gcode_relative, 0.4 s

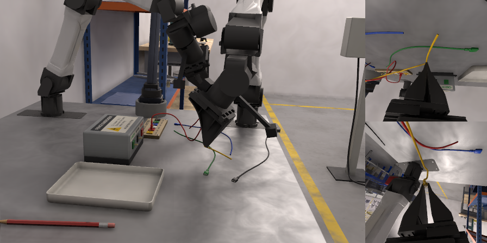R 132 172 974, -44 48 -76, -27 -88 -39, 9. L 351 175 898, -19 -52 -83, 92 -39 4, 0. Camera 1118 141 1168, -96 -3 -28, -5 100 4

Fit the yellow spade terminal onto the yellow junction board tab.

T1 G91 G1 X0.4 Y-0.1 Z0.0 A0.0 B0.0 C0.0 S0.0
T2 G91 G1 X-0.5 Y0.0 Z0.0 A0.0 B0.0 C0.0 S20.0
